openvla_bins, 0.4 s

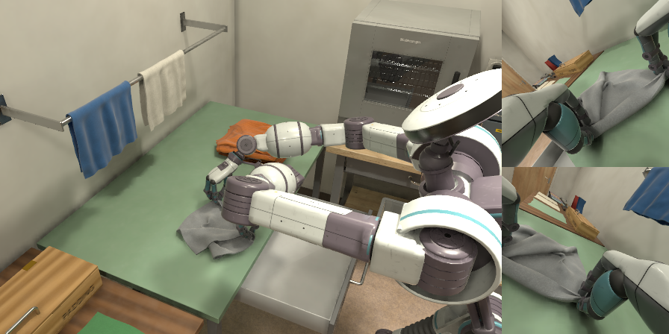R -143 127 1735, -20 86 47, -82 11 -56, 1, tips 22 39 154, 30 61 154, 8 60 154. L -10 237 1587, -18 86 47, 85 -11 52, 13, tips 22 -40 152, 30 -73 155, 6 -73 154. Base. Camera 1938, 1 -82 -57

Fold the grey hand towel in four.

128 128 128 128 128 128 0 128 128 128 128 128 128 128 128 128 139 125 133 130 130 125 61 128 129 128 128 127 128 128 124 128 128 128 128
